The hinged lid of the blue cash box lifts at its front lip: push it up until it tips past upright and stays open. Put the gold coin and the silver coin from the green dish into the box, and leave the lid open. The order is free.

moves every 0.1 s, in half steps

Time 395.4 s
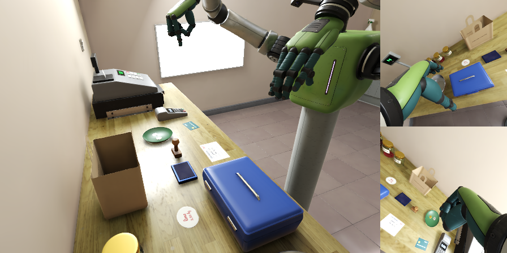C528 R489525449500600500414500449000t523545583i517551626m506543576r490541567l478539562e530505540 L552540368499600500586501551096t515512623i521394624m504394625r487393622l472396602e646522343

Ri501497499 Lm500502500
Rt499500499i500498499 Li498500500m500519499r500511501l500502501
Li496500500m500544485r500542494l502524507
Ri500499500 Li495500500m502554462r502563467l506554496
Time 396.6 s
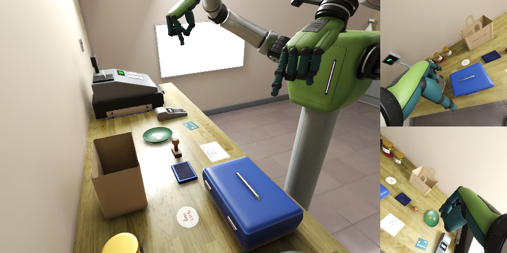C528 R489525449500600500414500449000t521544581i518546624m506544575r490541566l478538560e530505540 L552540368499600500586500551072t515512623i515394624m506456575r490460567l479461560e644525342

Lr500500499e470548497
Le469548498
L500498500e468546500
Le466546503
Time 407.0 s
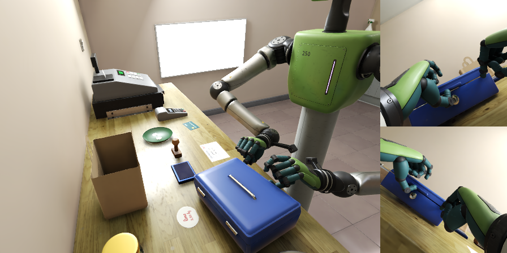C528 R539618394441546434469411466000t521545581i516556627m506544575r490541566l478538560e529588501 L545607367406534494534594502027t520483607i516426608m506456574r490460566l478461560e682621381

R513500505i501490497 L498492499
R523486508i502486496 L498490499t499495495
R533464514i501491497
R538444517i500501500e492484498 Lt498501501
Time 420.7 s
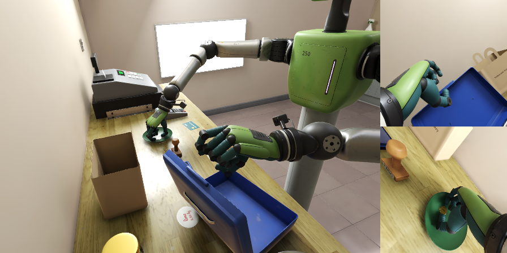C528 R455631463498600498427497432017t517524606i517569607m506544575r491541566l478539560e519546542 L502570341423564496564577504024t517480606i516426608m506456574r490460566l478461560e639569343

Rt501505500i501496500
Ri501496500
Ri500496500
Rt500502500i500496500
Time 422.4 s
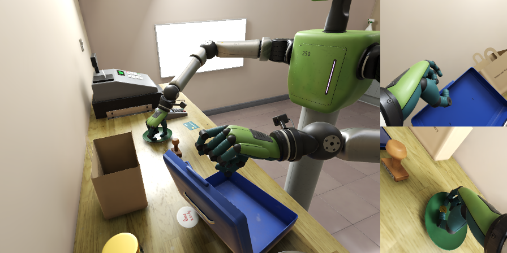C528 R455631463498600497427497432009t518529606i518564608m506544565r490541557l478541552e519547542 L502570341423564496564577504024t517480606i516426608m506456574r490460566l478461560e639569343

R500494500 L514494499
R503480499m500501498r500501499 L532484497e532482488
R504464498 L558470496
R505448491500498500500 L580458493
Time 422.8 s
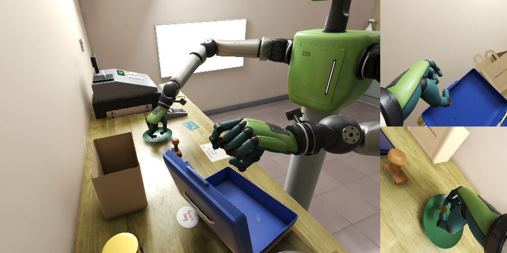C528 R455626463498600497427497431010t518529607i518564608m506545563r490542556l478541551e519545544 L512565340423564495564577504024t517480606i516426608m506456574r490460566l478461560e646566341

R511428481500496500500 L592454493
R521414468502494501500e504458500 L596450493
R534420453502494501500e501456487 L598450494
R544438435501494498500e499462474 L596452493
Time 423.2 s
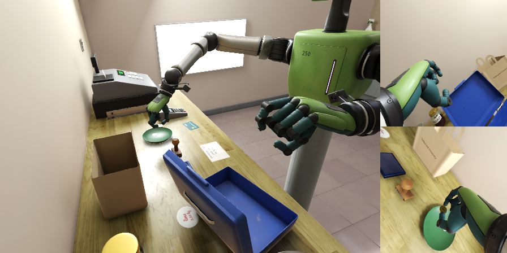C528 R461609455497600498430497429010t518529607i518564608m506545563r490542556l478541551e520537544 L533554338423564495564577504024t517480606i516426608m506456574r490460566l478461560e666558338

R551460423501494498500 L592454493
R557480413500494500500 L584458495
R559494409500494500500 L562468496
R557500413500496500500e495486437 L536482497
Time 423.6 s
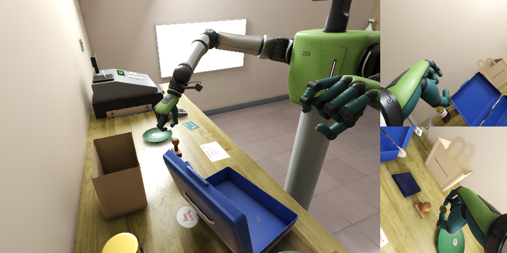C528 R473605436498600498433497426010t518529607i518564608m506545563r490542556l478541551e519533534 L548546337423564495563577504024t517480606i516426608m506456574r490460566l478461560e683551340

R558500411500494500500e496486431 L514492499
R560498410500494500500e498490430
R558502411500494500500e500496427
R558502411500494500500e503498426 L500500500
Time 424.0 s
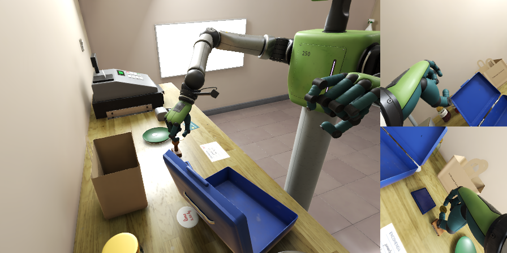C528 R485605417498600498437498423010t518529607i518564608m506545563r490542556l478541551e518531518 L549546337423564495564577504024t517480606i516426608m506456574r490460566l478461560e685550341

R559500412500494500500e506500425
R560498410500494500500e511500424
R557500413500494500500e514502423
R558500411e520504421
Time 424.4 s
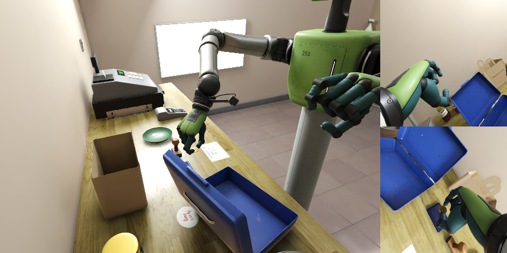C528 R498605398498600499440498420010t518529607i518564608m506545563r490542556l478541551e521531502 L550546337423564495564577504024t517480606i516426608m506456574r490460566l478461560e686550341

R560500410500496500500e523506419
R559502412500494500500e527510421
R558506414500494500500e531514421
R555512416500494500500e535520423
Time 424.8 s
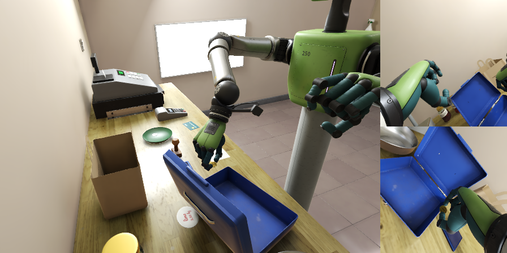C528 R511606378499600499443498418010t518529607i518564608m506545563r490542556l478541551e527533484 L550546337423564495564577504024t517480606i516426608m506456574r490460566l478461560e686550341

R548530428500494500500e532530431
R536550445497496501500e526542446
R525568461497496501500e516564463
R515576474500496500500e510582478
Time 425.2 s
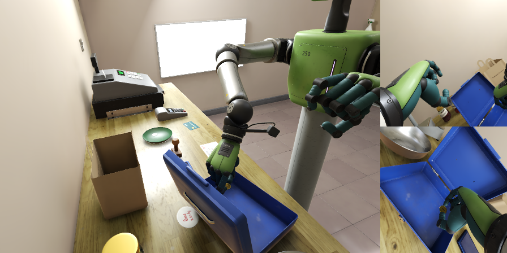C528 R519618367499600499446498416010t518529607i518564608m506545563r490542556l478541551e533543472 L550546337423564495564577504024t517480606i516426608m506456574r490460566l478461560e686550341

R507572488500496500500e507584492
R503562495e505574499
R501546498e504554500
R501532498e504534500
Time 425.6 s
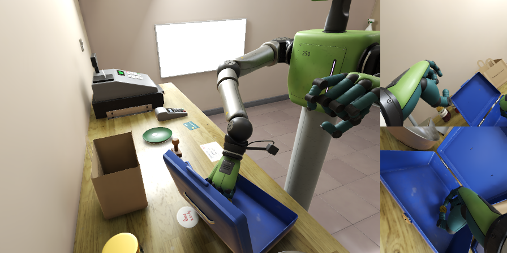C528 R519630366499600499448498415010t518529607i518564608m506545563r490542556l478541551e534558470 L550546337423564495564577504024t517480606i516426608m506456574r490460566l478461560e686550341

R500514500
hold
hold
R500500500
Rt500503499i501495498r500501499
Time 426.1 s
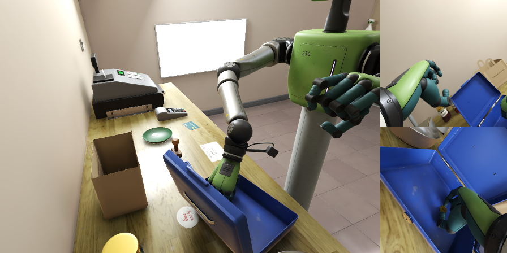C528 R519631366498600498448498415010t518529607i518564608m506545563r490542556l478541551e534560470 L550546337423564495564577504024t517480606i516426608m506456574r490460566l478461560e686550341

Rt500501500i500499500r500501500
Rt500499500i500501500r500499500e501510503
Rt500498500i500502500r500499500
Rt500497500i500503500
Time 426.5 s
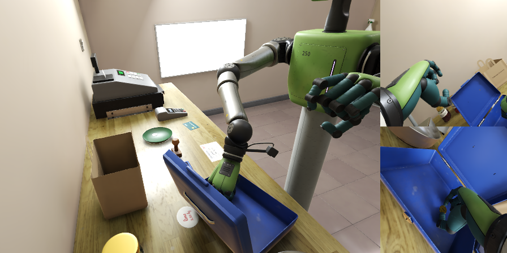C528 R519631366499600498447498415012t518528607i518565608m506545563r490542556l478541551e534561471 L550546337423564495564577504024t517480606i516426608m506456574r490460566l478461560e686550341

Rt499496500i499505500m500500501r500500501l500500501
Ri499505500m500499504r500500503l500499502
Rm500499506r500499503l501497503
Ri500501500m500500506r500499507l501498503
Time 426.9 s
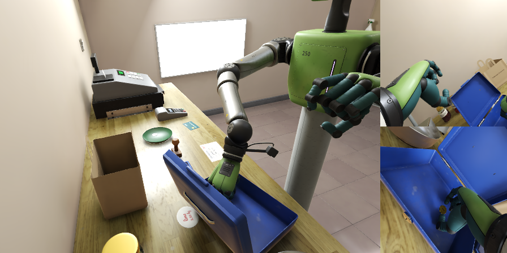C528 R519631366498600498447498415017t517524607i517570608m506544567r491541559l478539554e534561471 L550546337423564495564577504024t517480606i516426608m506456574r490460566l478461560e686550341

R500498500m500500506l501498503
R500494500m500500505l500501504e500512504
R500484500m500500504r500500502l500501503e498514508
R499470502r500500502l500501503e495506509
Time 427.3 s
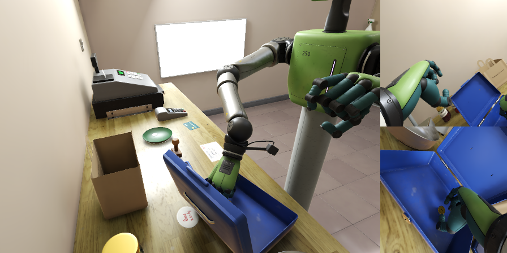C528 R519629366499600498447498415018t517524607i517570608m506544574r490541565l479539558e534563472 L550546337423564495564577504024t517480606i516426608m506456574r490460566l478461560e686550341

R497440505500502500500
R491418511500504500500
R481410529500504500500
R472420544500504500500
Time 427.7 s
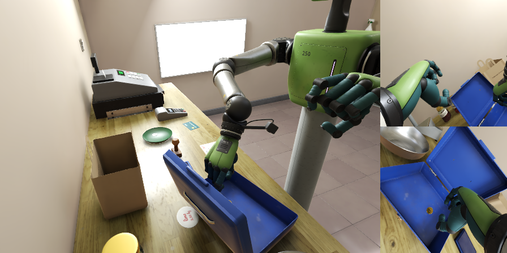C528 R516612370498600498445498416018t517524607i517570608m506544574r490541566l479540559e530557476 L550546337423564496564577504024t517480606i516426608m506456574r490460566l478461560e686550341

R459440564500506500500e463464562
R448464579500506500500e462474575
R443486587500506500500e464488583
R443496587501506498500e471496583
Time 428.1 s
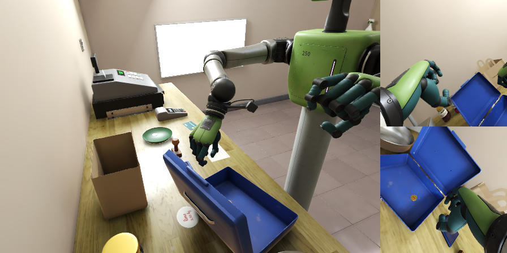C528 R505605387498600498441497419018t517524607i517570608m506544574r490541566l479540559e522551492 L550546337423564496564577504024t517480606i516426608m506456574r490460566l478461560e686550341

R441500588501506498500e476498583
R442500586500506500500e481498581
R441502591500506500500e485500583
R442502589500506500500e489500579
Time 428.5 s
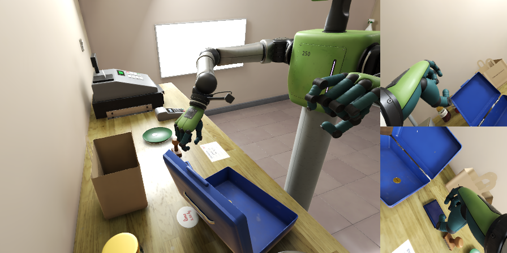C528 R493605407498600498438497422018t517524607i517570608m506544574r490541566l479540559e517551510 L550546337423564496564577504024t517480606i516426608m506456574r490460566l478461560e686550341

R441500588500506500500e495500578
R443500587500506500500e497500574
R442500589501506498500e502500573
R442500589501506498500e504500569
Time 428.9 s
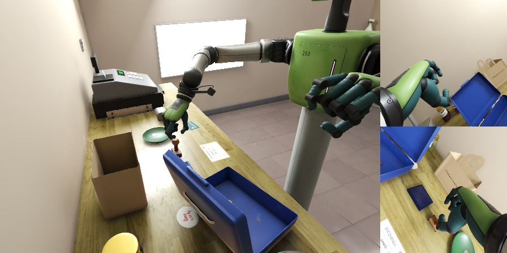C528 R480605426498600498434497425018t517524607i517570608m506544574r490541566l479540559e517551527 L550546337423564495564577504024t517480606i516426608m506456574r490460566l478461560e686550341

R441500588500506500500e508498567
R442500589500506500500
R442500589502506501500
R443504587500506500500
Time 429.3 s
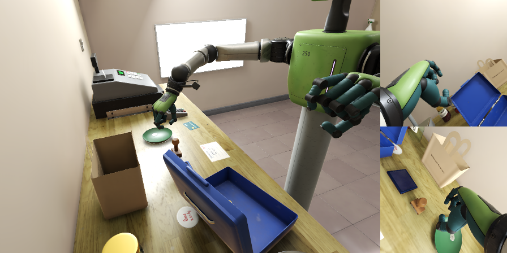C528 R467605445498600498431497428018t517524607i517570608m506544574r490541566l479540559e519551540 L550546337423564495564577504024t517480606i516426608m506456574r490460566l478461560e686550341

R442510586500506500500
R444522586500506500500e513504542
R447540580500506500500
R453554570500506500500
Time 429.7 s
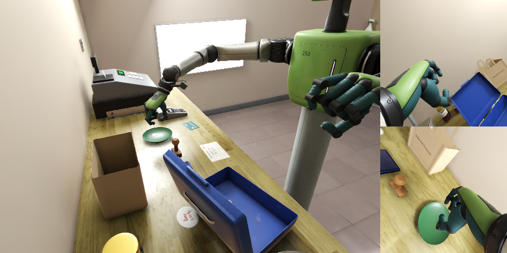C528 R456611463498600498428497431018t517524607i517570608m506544574r490541566l479540559e521553550 L550546337423564495564577504024t517480606i516426608m506456574r490460566l478461560e686550341

R462568559500506500500
R470568545
R481554529500504500500
R489534515
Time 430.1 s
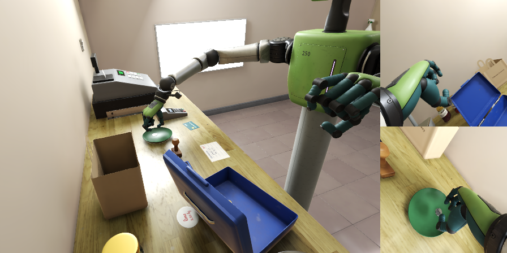C528 R450624472498600498425497433018t517524607i517570608m506544574r490541566l479540559e523559552 L550546337423564495564577504024t517480606i516426608m506456574r490460566l478461560e686550341

R497516505
hold
hold
R500502500
R498508499
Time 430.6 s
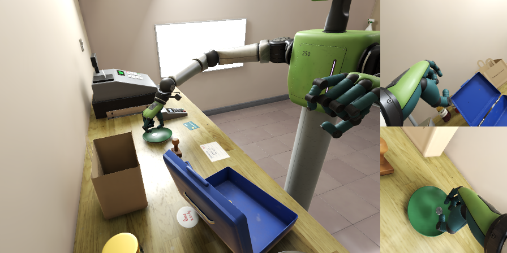C528 R450625472498600498425497434018t517524607i517570608m506544574r490541566l479540559e523560552 L550546337423564495564577504024t517480606i516426608m506456574r490460566l478461560e686550341

R498516499
R498522499
R498524499e498502492
R498518499
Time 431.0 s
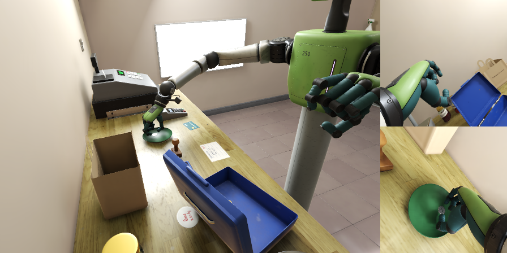C528 R449630472498600498425497434018t517524607i517570608m506544574r490541566l479540559e522561551 L550546337423564495564577504024t517480606i516426608m506456574r490460566l478461560e686550341

R498512499
hold
hold
hold
Rt501505500i500495500
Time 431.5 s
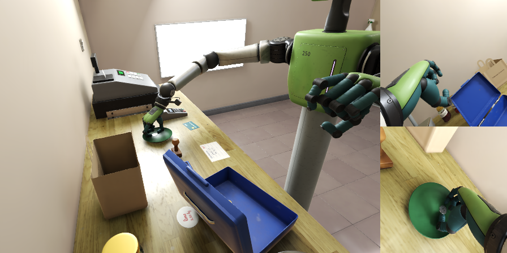C528 R449631472498600498425497434017t517524607i517570608m506544574r490541566l479540559e522561550 L550546337423564495564577504024t517480606i516426608m506456574r490460566l478461560e686550341

R500502500
Ri501494500
Ri501495500
Rt500501500i501495500
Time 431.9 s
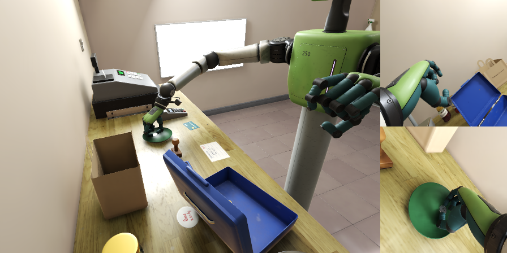C528 R449631472498600498425497434010t517528607i518563608m506544574r490541566l479540559e522561550 L550546337423564495564577504024t517480606i516426608m506456574r490460566l478461560e686550341

R500504500t500498499i500499499
Rt500501498i500497498m500500499r500500498l500500499
Rt500504498i500496497m500500497r500500497l500500497
Rl501500497
